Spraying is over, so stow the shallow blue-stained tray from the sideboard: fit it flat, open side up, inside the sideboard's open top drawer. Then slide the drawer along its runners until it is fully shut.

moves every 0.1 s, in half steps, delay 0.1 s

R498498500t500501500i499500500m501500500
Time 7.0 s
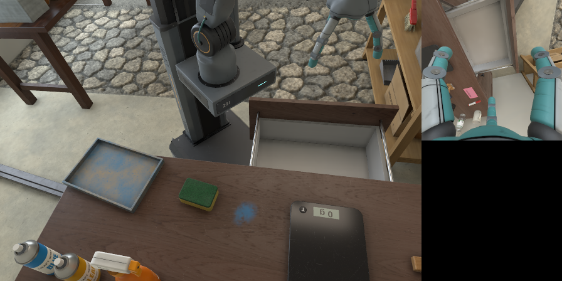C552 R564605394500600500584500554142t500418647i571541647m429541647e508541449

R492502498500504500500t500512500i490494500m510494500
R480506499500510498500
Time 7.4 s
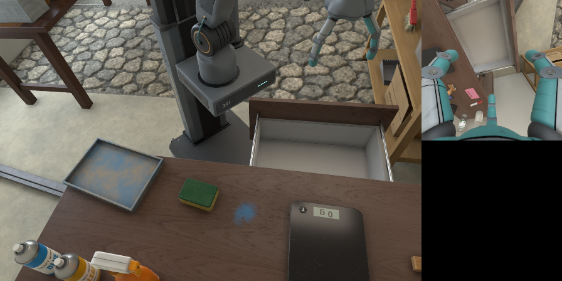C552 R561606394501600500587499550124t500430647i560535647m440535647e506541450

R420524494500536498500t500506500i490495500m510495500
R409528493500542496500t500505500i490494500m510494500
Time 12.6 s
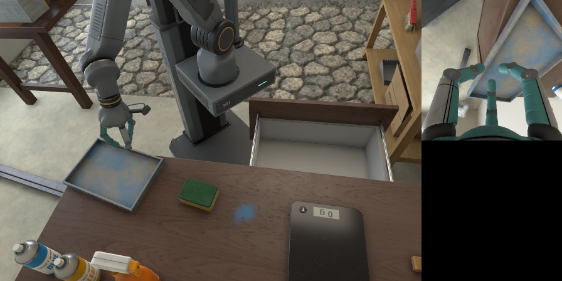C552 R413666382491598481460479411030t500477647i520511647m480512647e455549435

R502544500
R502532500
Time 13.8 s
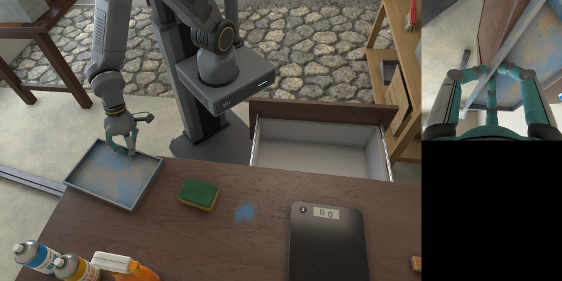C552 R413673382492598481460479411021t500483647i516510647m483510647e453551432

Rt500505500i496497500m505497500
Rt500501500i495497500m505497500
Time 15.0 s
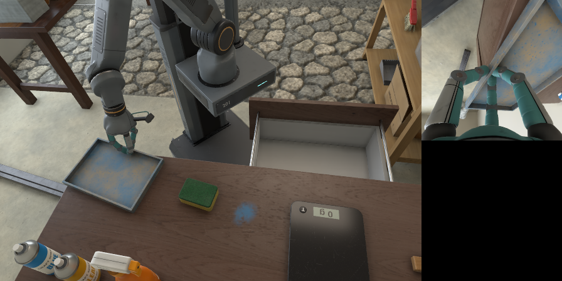C552 R413672382492598481460479411002t500487647i505504646m494504646e453551432

R502488500
R502470500t500527483i470482472m530482472
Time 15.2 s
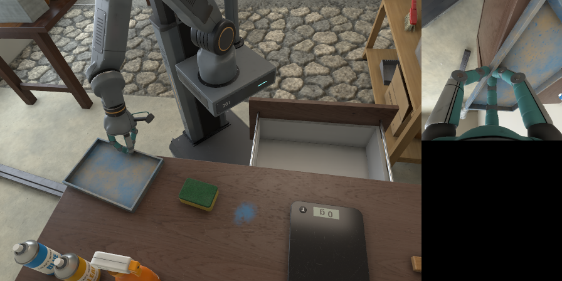C552 R413672382492598481460479411001t500488646i505504646m495504646e453551432

R502448506
R503430512
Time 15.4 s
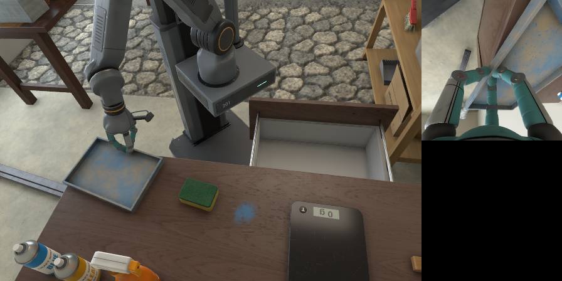C552 R413669382492598481460479411001t500488646i505504646m495504646e454550434

R505414522
R505406526i470481471
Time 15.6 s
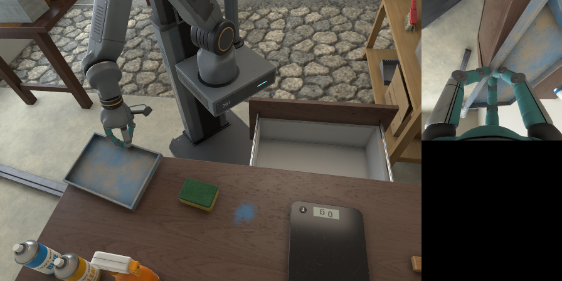C552 R414662383492598481460479411001t500488646i505505646m495505646e458547438

R505416524
R505438518
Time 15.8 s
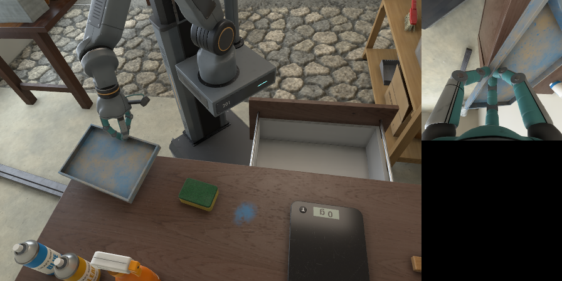C552 R414654386492598481460479411001t500489646i505505646m495505646e462544443

R503464510
hold
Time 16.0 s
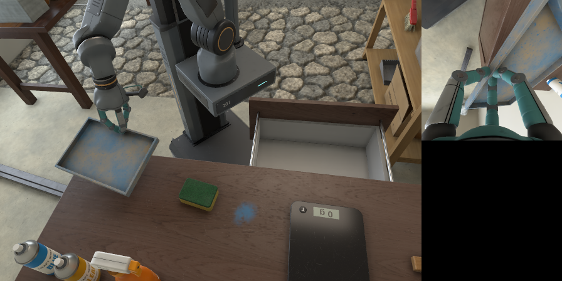C552 R414650387492598481460479411001t500489646i505505646m495505646e463543445

hold
hold
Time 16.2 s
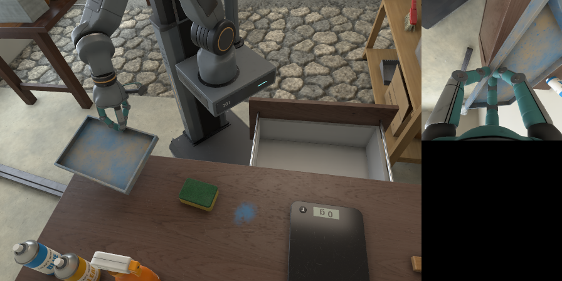C552 R414650387492598481460479411001t500489646i505505646m495505646e464543446

R518498503
R540498506500498500500
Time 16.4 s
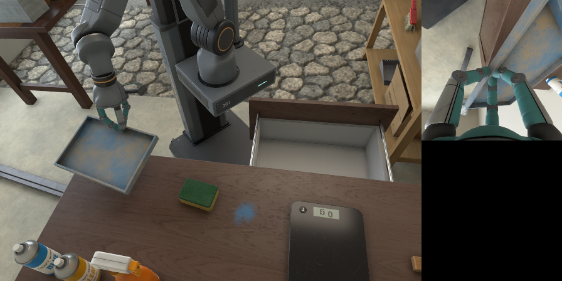C552 R415650387492598481460479411001t500489646i505505646m495505646e464543446

R575496512500496500500
R601494516502494500500m530481471
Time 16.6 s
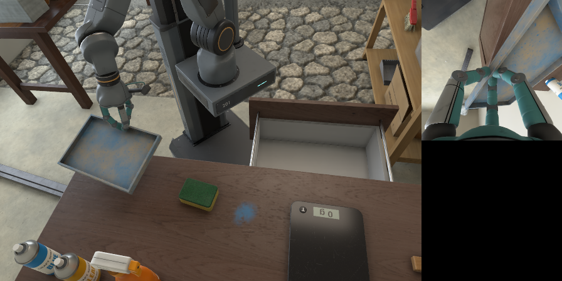C552 R420650388492598481461480410001t500489646i505505646m495505646e467542447

R623492521502494500500
R633494523502494500500
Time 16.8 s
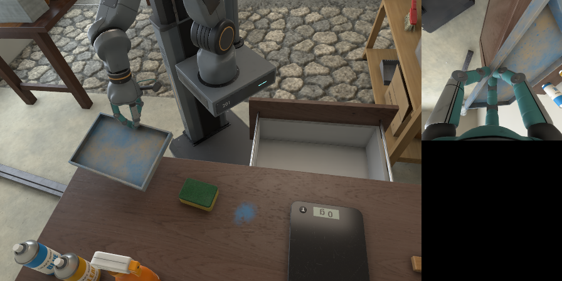C552 R430649390492598482462480409001t500489646i505505646m495505646e472540451

R637494522502494498500
R637496520502494498500
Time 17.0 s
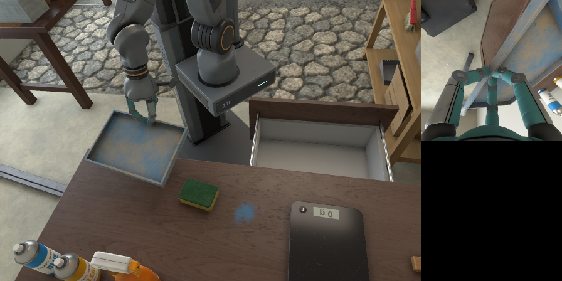C552 R442649392492598483464481409001t500489646i505505646m495505646e478538455

R637496520502494498500
R639496518502494498500
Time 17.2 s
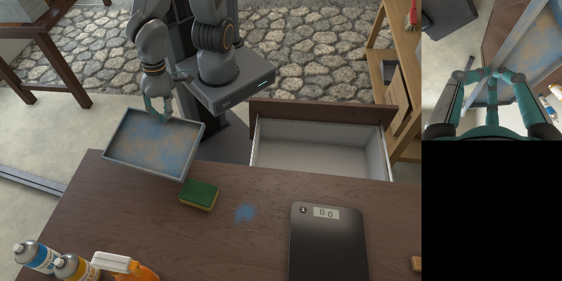C552 R454649393493598483466482408001t500489646i505505646m495505646e482537460

R639496518502492498500
R639498516502492498500
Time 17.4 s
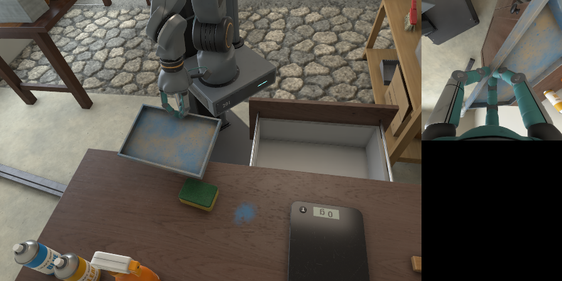C552 R466649395493598484467483407001t500489646i505505646m495505646e485537464

R639500514502494496500
R639500512502494496500
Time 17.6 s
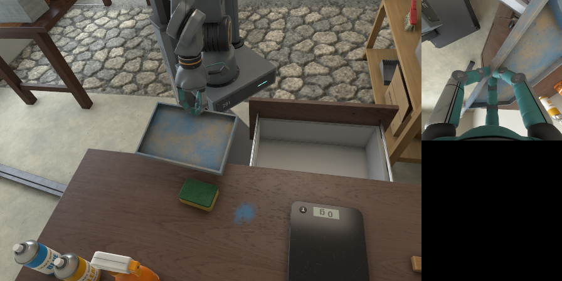C552 R478649396494599485469483406001t500489646i505505646m495505646e487537467

R639500510502494496500
R641500510502494498500
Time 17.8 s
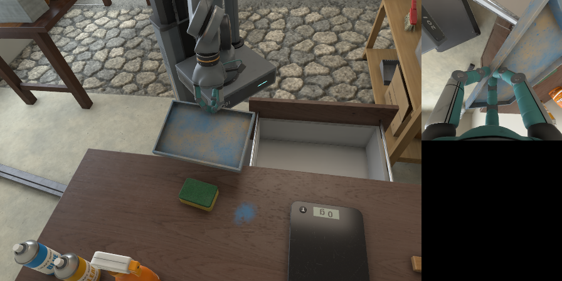C552 R489649397495599485471484406001t500489646i505505646m495505646e487537467

R641502510502496498500
R641502508502496498500
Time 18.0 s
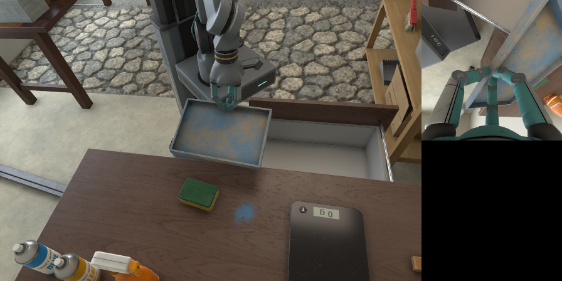C552 R502649398495599486472485405001t500489646i505505646m495505646e488537466

R641504506502496496500
R640506504502494496500
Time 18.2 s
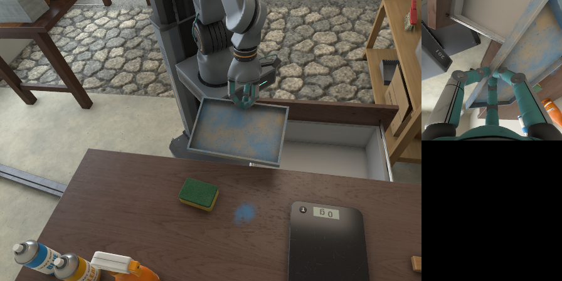C552 R513649399495599486473486405001t500489646i505505646m495505646e491537462

R642506502
R642508502502494498500
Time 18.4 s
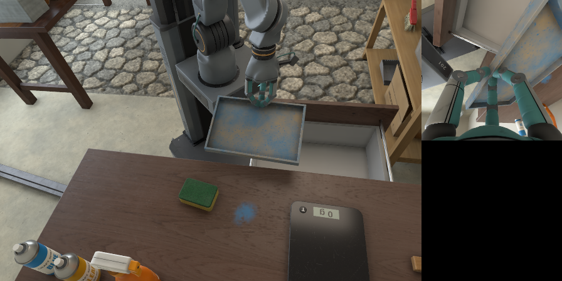C552 R526650400496599487475486404001t500489646i505505646m495505646e495538458

R642508502502494498500
R640512502504494498500
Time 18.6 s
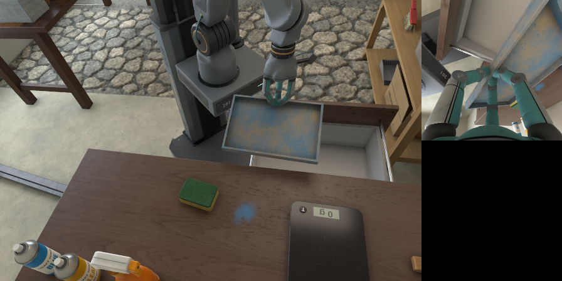C552 R538651400496599487476487404001t500489646i505505646m495505646e501539454

R638520500504494498500
R634532500
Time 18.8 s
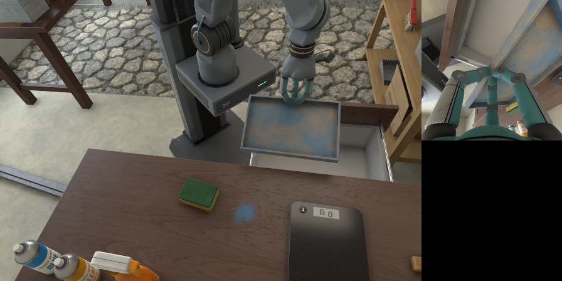C552 R550652400496599489478488403001t500489646i505505646m495505646e508541450

R626548499502496498500
R614566498
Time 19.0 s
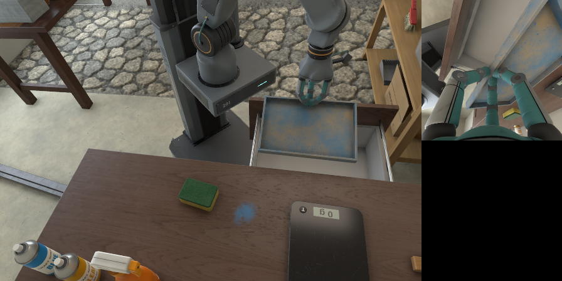C552 R561656400496599489479489403001t500489646i505505646m495505646e516544446

R592586495
R568606492
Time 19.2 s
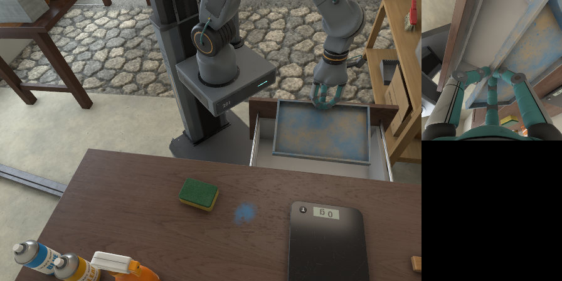C552 R570663400497599490479489403001t500489646i505505646m495505646e524549442

R547618487
R533624482
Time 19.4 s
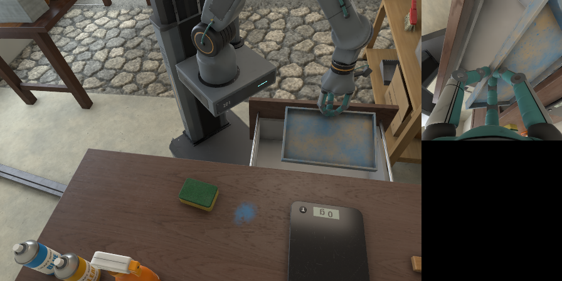C552 R574673399497599490479489403001t500489646i505505646m495505646e532554438

R519624473
R506624466
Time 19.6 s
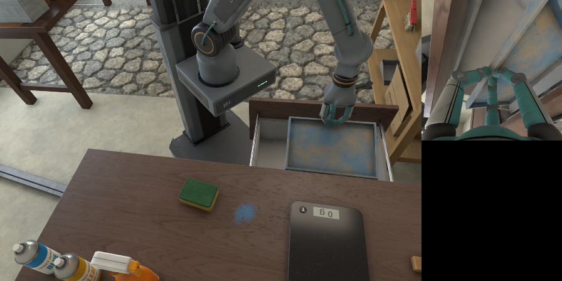C552 R577684398497599490479489403001t500489646i505505646m495505646e538560433

R496622456
R491620454
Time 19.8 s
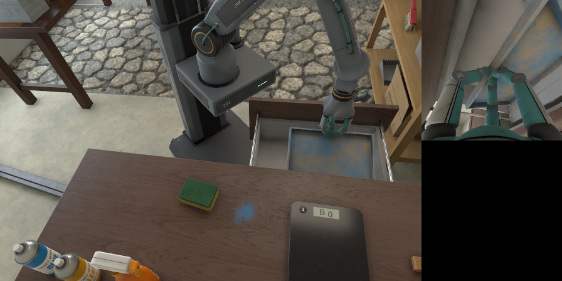C552 R577694394497599490479490403001t500489646i505505646m495505646e543567427

R492616464
R495606474
